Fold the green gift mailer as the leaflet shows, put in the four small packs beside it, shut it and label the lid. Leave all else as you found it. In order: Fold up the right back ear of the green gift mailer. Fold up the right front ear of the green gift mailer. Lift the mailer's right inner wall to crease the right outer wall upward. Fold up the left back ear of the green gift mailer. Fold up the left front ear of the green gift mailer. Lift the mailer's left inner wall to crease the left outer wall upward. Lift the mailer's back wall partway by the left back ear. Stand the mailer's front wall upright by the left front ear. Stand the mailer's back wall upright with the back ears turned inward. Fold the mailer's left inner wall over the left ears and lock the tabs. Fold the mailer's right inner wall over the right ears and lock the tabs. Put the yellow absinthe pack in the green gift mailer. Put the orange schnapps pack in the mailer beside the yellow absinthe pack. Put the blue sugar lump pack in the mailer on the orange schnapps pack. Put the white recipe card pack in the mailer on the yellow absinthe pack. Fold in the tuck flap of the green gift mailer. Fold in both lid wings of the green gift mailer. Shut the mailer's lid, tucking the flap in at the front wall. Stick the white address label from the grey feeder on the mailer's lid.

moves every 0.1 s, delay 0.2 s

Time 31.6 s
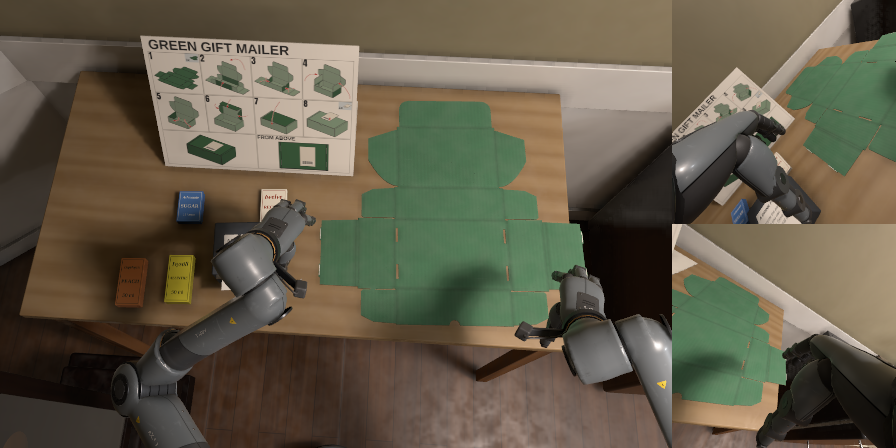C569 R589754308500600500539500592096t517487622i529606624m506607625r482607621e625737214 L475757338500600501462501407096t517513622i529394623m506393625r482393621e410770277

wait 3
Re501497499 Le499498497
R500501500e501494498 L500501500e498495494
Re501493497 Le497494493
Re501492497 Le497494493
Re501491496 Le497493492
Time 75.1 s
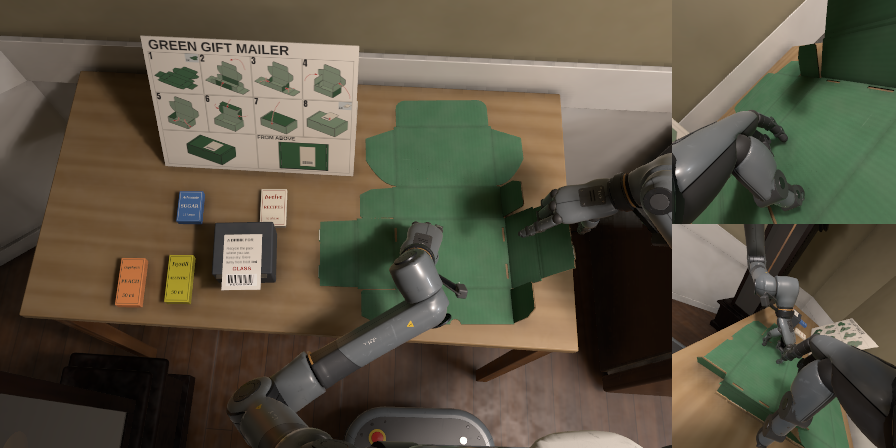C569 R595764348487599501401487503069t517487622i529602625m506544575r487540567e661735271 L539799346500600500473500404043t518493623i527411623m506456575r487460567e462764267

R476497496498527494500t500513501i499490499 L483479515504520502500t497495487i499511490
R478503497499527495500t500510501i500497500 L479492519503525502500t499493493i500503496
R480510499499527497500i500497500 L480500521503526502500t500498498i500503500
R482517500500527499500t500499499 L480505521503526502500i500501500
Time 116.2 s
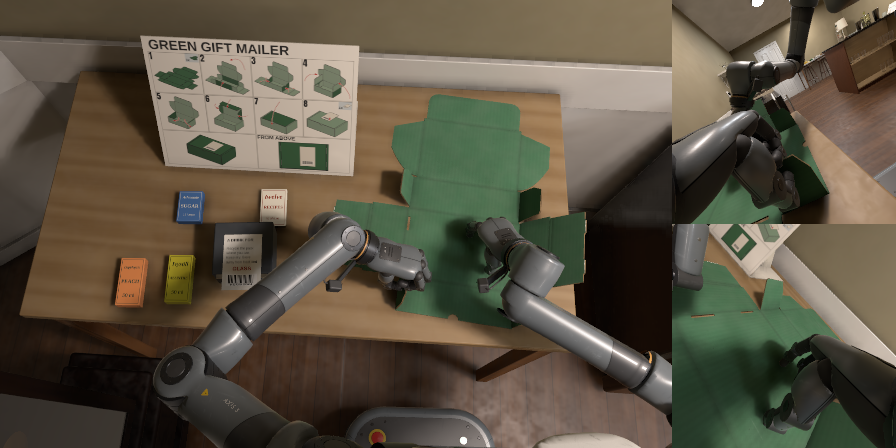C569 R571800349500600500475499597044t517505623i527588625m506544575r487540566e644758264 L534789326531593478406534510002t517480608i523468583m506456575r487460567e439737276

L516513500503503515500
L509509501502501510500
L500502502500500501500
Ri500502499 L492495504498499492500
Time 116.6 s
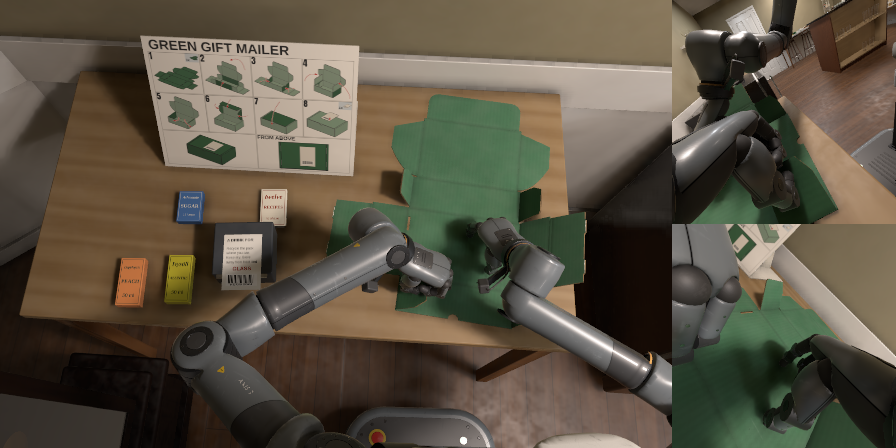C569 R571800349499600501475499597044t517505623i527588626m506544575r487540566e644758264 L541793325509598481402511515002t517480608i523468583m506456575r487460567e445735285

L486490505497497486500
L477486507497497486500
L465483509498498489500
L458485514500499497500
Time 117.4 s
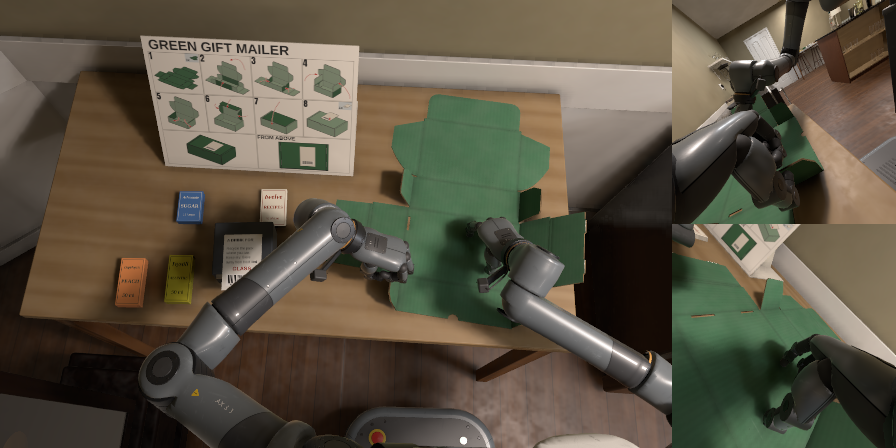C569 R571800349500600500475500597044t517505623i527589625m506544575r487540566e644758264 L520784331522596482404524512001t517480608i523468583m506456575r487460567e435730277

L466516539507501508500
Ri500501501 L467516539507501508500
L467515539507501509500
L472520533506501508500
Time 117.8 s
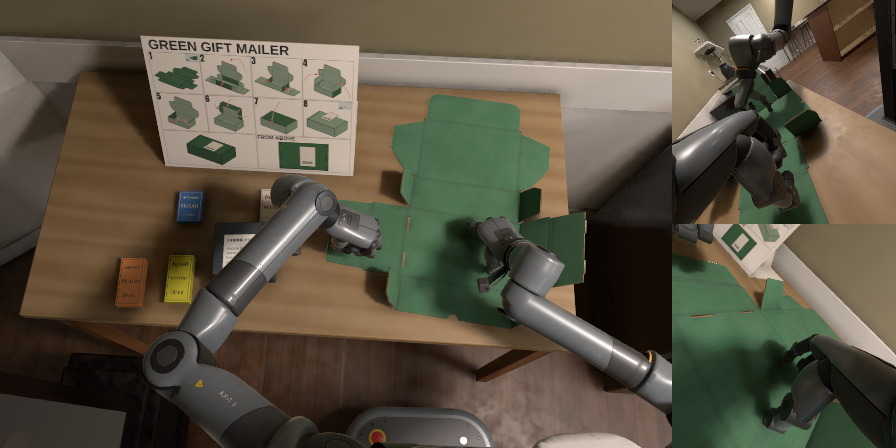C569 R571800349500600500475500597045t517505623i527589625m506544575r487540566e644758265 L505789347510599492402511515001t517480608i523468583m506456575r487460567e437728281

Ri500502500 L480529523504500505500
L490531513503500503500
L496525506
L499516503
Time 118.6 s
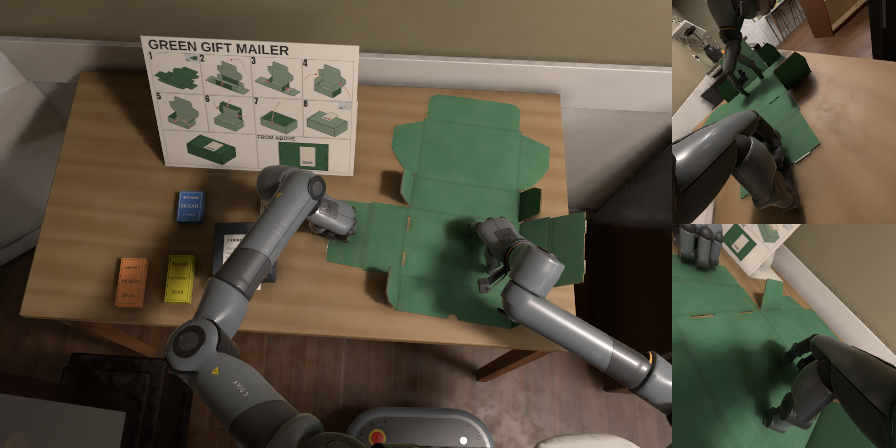C569 R571800349499600500475500597044t517505624i527588625m506544575r487540566e644758264 L493803359500600501401500516001t518480607i523468583m506456575r487460567e444732286

Rt505508500 L500504502
L500506502
hold
L501506502
Ri500500501
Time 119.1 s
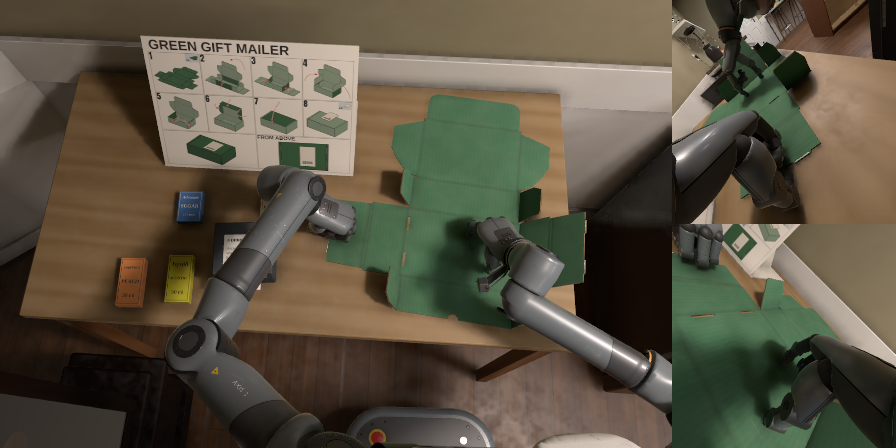C569 R571800349500600500475500597045t517505623i528590624m506544575r487540566e644758265 L493803359500600501401499516001t518479607i523468583m506456575r487460567e444732286

Ri500499501
hold
Ri500499500 L502505501
L504504501
Ri500499500 L507504501
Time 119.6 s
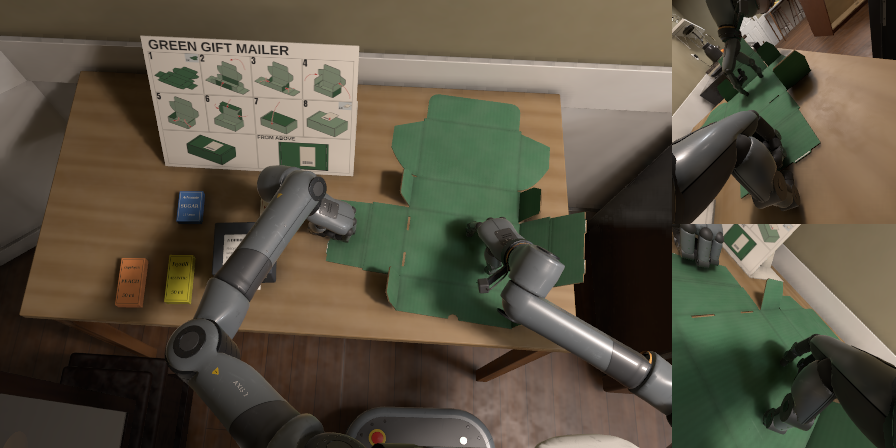C569 R571800348499600500475499597045t517505623i527590625m506544575r487540566e644758264 L493804359499600501401499516001t518479607i523468583m506456575r487460567e444732286

L510504500e501498502
Ri500498500 L509504500e501499502
L505504501
hold
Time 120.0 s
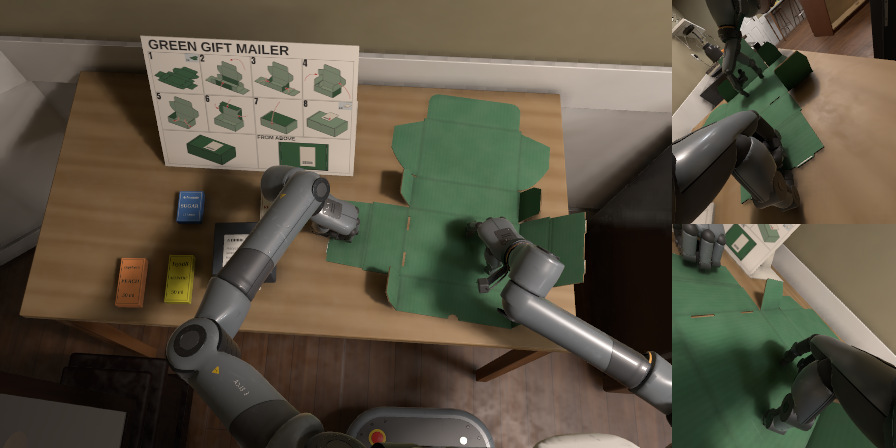C569 R571800349499600500475500597045t517505623i527590625m506544575r487540566e644758264 L495803359499600501401499516001t518480607i523468583m506456575r487460567e444732287

hold
Rt506509501 L504503501499500500500
L503501501499500502500
L503498501500500504500
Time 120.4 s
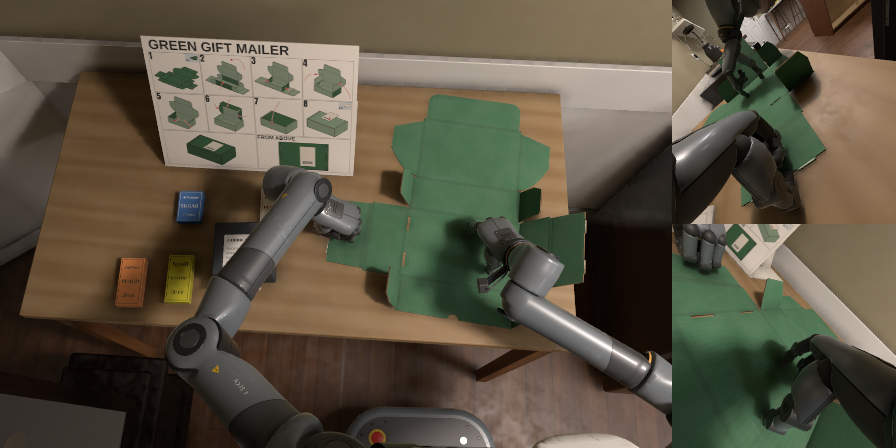C569 R571800349500600500475500597045t517505623i527589625m506544575r487540566e644758264 L496803359499600501401499516002t518481607i523468583m506456575r487460567e444732287

Ri500498501 L504496501501500507500
Rt506510502 L505492501502500510500
L507490501502501512500
Rt506511501 L509487501501501512500
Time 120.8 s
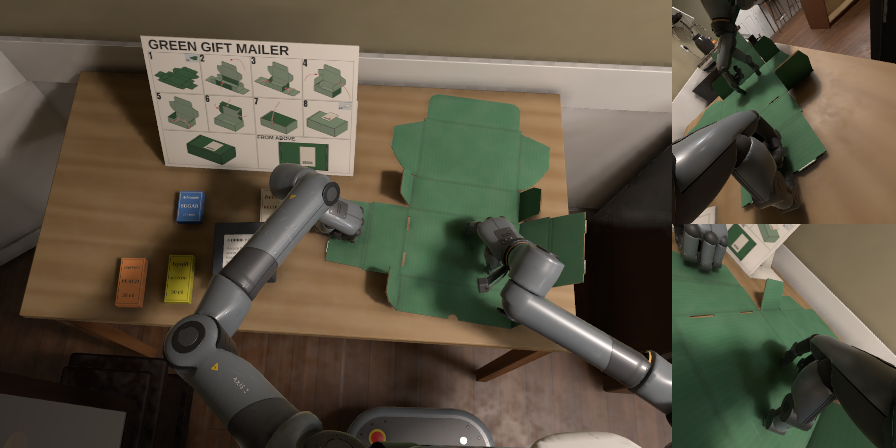C569 R570800349499600501475499597046t517504623i527589625m506544575r487540566e644758264 L496802359490600502402490516003t517481609i523468583m506456575r487460567e443731287

L512486500501500512500
L516485499502500511500
L519486499502500511500
L520488499501501510500
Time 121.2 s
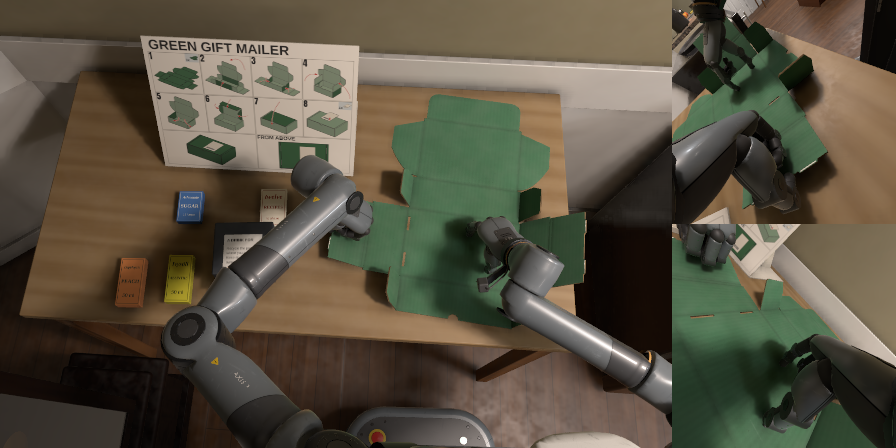C569 R570800349500600500475499597045t517505624i527588626m506544575r487540566e644758264 L498796358473596505405472515004t518483609i523468583m506456575r487460567e443727289

Rt506510500i500498499 L520491498501501509500
L517496499500500507500
L511500500
L500501502498501494500
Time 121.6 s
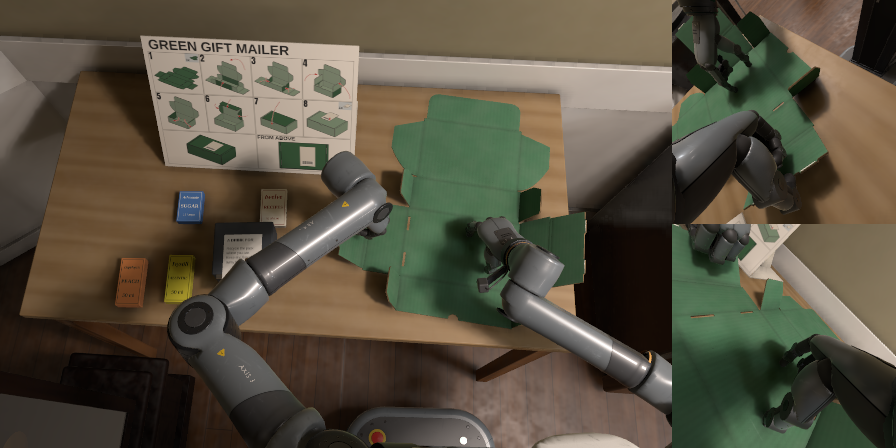C569 R571800349500600500475500597045t517505624i527589625m506544575r487540566e644758265 L504790357459591508410458514005t518483610i523468583m506456575r487460567e446724293

L489500503497501486500
L483501504496500483500
L482501506496499482500
Ri500498501 L483504505497499482500
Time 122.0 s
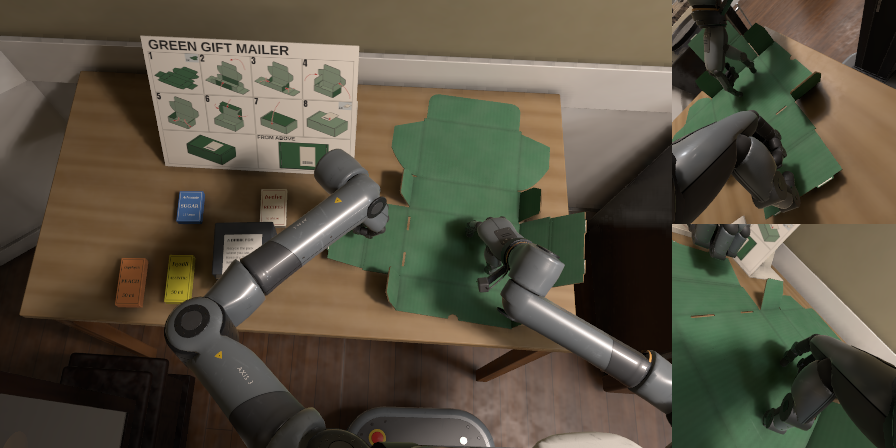C569 R571800349499600500475500597045t517505623i527589624m506544575r487540566e644758265 L502789358469595506406469516002t518480608i523468583m506456575r487460567e445724292

L484508505497500483500
L486511504497500483500e497506493
L489513504496500483500
L492515504496500483500
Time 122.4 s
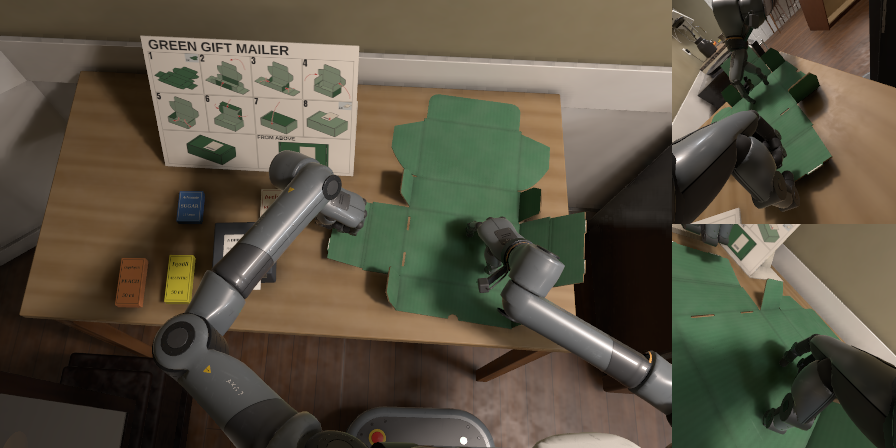C569 R571800349499600500475500597045t517505623i527589625m506544575r487540566e644758264 L496791358495600501402495517001t517480608i523468583m506456575r487460567e441726287

L497517503497500482500
Rt505510501 L499518502497499483500
L500518502497500485500
L501512502497500490500
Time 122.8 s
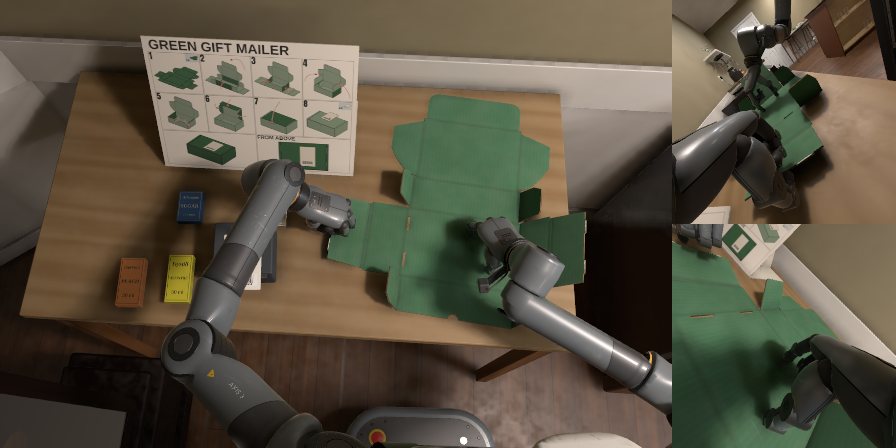C569 R571800349499600500475499597045t517505623i527588625m506544575r487540566e644758264 L494796359521598497404521516001t517480608i523468583m506456575r487460567e443731286

L501505503
L501502503500500500500
hold
L502502502
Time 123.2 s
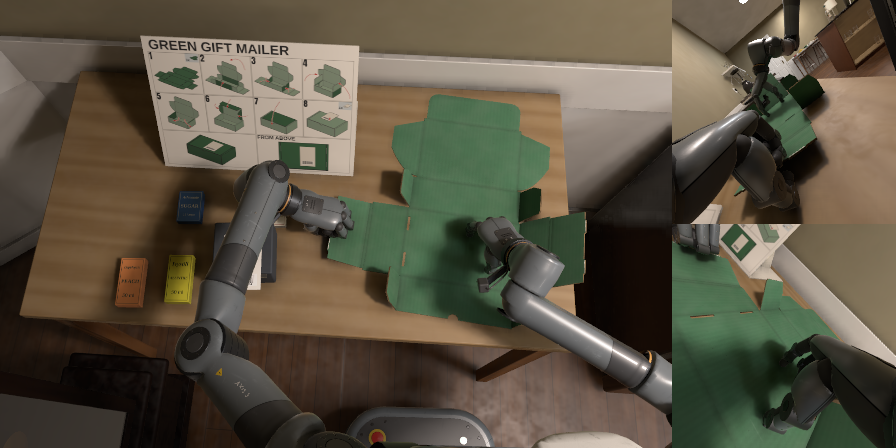C569 R571800349499600500475499597045t517505623i527588625m506544575r487540566e644758264 L495800359533594495407533515001t517480608i523468583m506456575r487460567e446736287

Ri500499500 L513502503
L526501504499500499500
L530498505499500498500
L527494505499500497500
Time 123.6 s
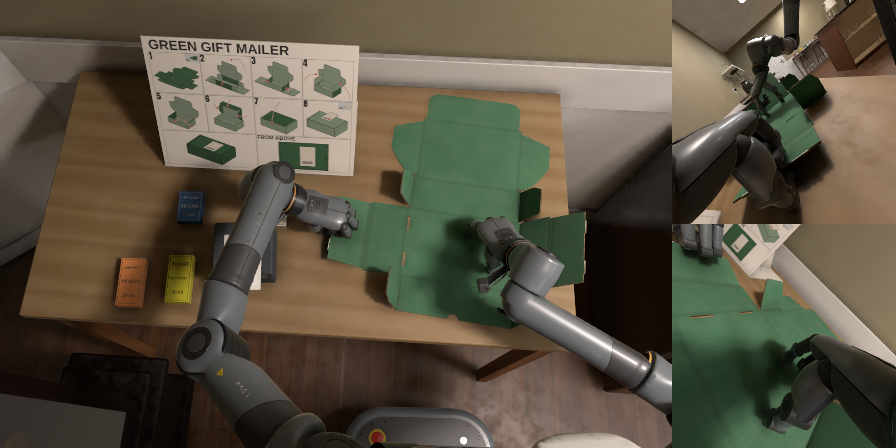C569 R571800349500600500475499597045t517505623i527588625m506544575r487540566e644758264 L499800359532594495407533516001t517480608i523468583m506456575r487460567e447736287

L525485504500500500500e499494504
L525475502501500505500
Rt505510500 L527473500502500512500
L527476498502500516500
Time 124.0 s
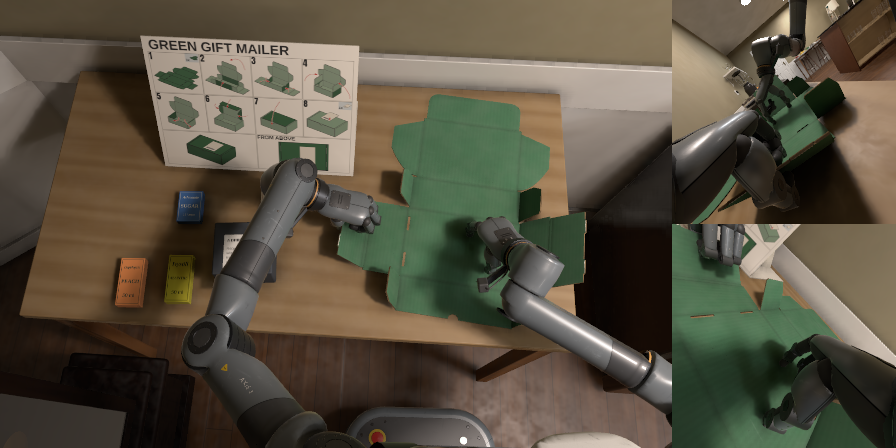C569 R570800349500600500475500597045t517504624i527588625m506544575r487540566e644758264 L510794360533594495407533515002t518480608i523468583m506456575r487460567e449737289

L529482498503500518500i500501501
Ri500499500 L530488497503501519500i500503501
Ri500499500 L531493497503501518500i499504500
Ri500499500 L532497497502501518500i499505499
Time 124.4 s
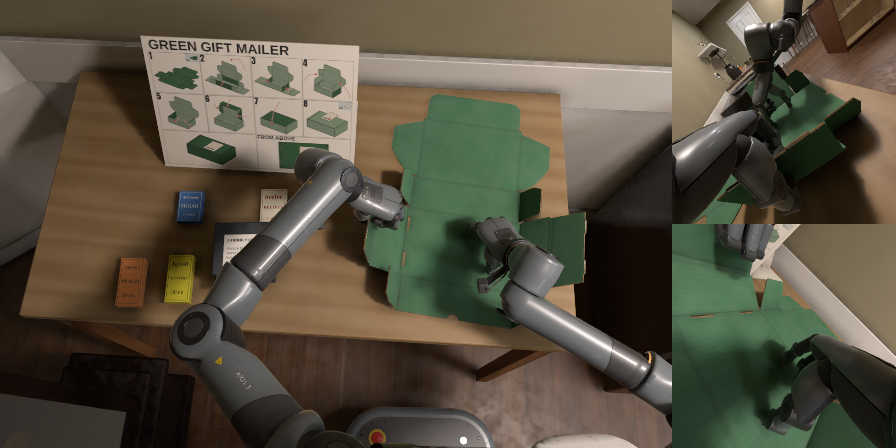C569 R570800349500600501475499597045t517504623i527588625m506544575r487540566e644758264 L519784359509600499402509516006t518484609i523466584m506456575r487460567e446729291

Rt506510501i500499500 L532502497502501518500i499506498
Ri500499500 L533507497502501518500
L535513497502501517500
L535518497501501517500e537498521
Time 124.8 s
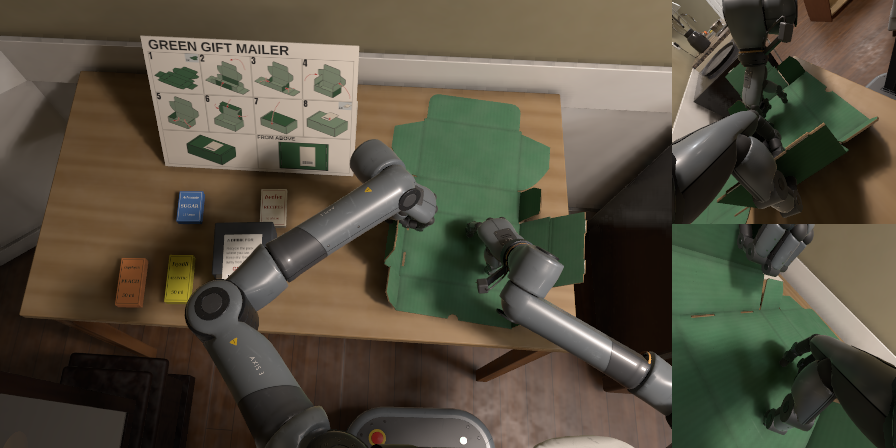C569 R571800348500600501475499597045t517505623i527589625m506544575r487540566e644758264 L530780357480598504403480515007t518486609i523469584m506456575r487460567e453723299

L532523497501500515500
L526525498501500511500i500497503
R500518501 L511519501i500495505
L495510504499500499500i500494507
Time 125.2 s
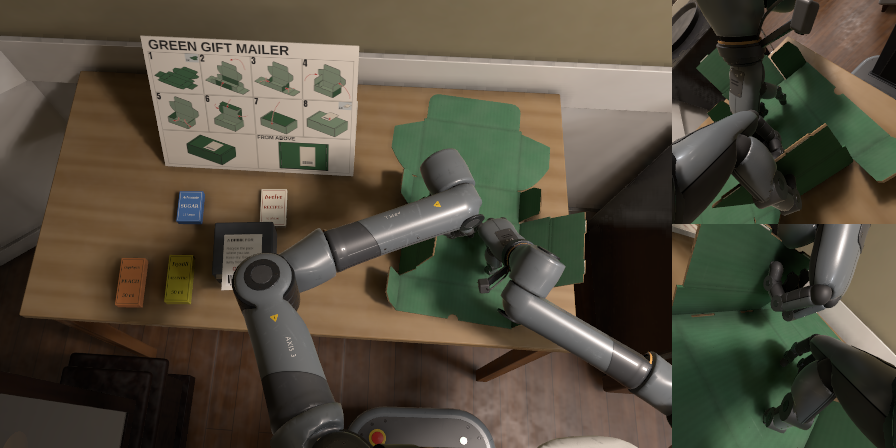C569 R571800348499600500475500597044t518506623i527589625m506544575r487540566e644758264 L545783354457590508411456514004t518483609i523469581m506456575r487460567e469721309

R499518500 L476497507498500491500i500496507
Rt504509501i500499501 L462489509496500484500i500500505
L459490510496500481500i500506500
Rt504509501 L464494509496500480500
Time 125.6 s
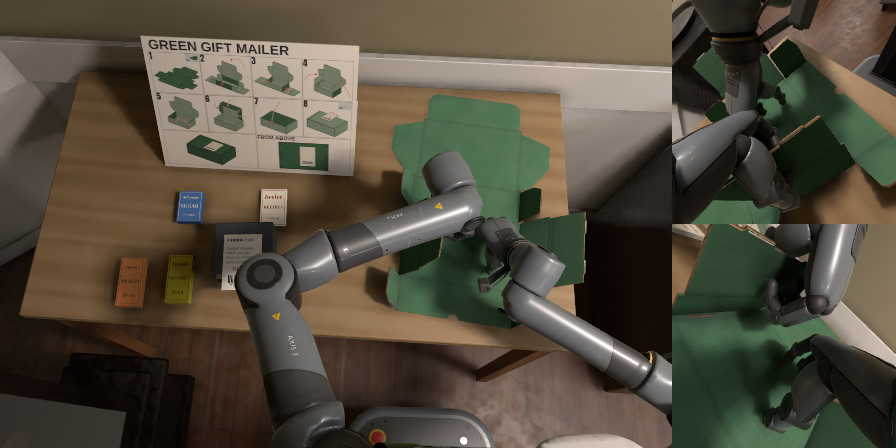C569 R571800349499600500475500597044t518505623i527588625m506544575r487540566e644758264 L542783355461592507409461515005t518481608i524463588m506456575r487460567e469722309

R500518499i500501500 L470494508496500480500i500506492
Ri500502500 L473491508496500481500i500506488
L476483507496500481500i500506488
R501518498i500503500 L479476507496500482500i500504488
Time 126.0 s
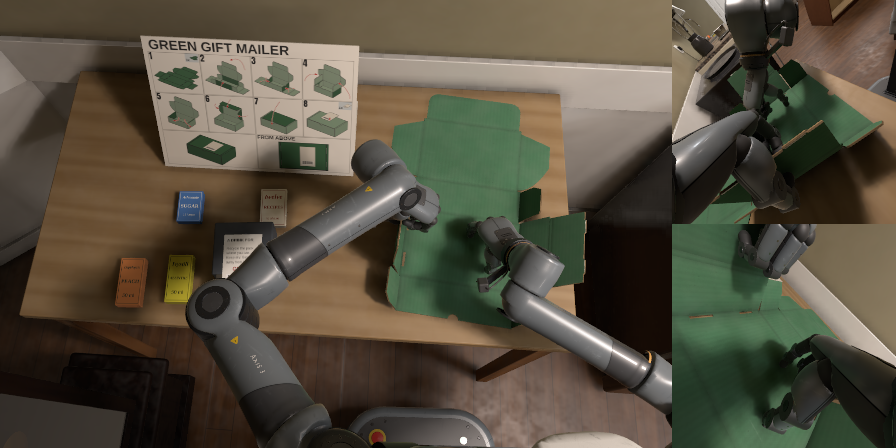C569 R571800349499600501475499597045t517504624i527586625m506544575r487540566e644758264 L529779357490599502402489516004t517482609i523466588m506456575r487460567e452723299

L481469507497500487500i500502493e487491491
Rt504510500i500503499 L482466506498500493500i500499501
L489478505499500497500i500498507
L497494503i500497508
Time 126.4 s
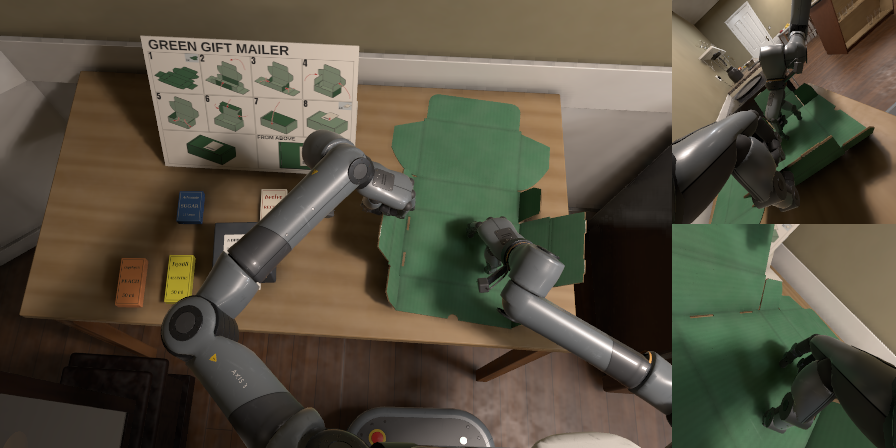C569 R571800349499600501475499597044t517505624i527587625m506544575r487540566e644758264 L521767358512599499402512516000t517480608i523471574m506456575r487460567e445722293

R500518500i500502500 Li500498505
L500502503499500500500
hold
Li500500501
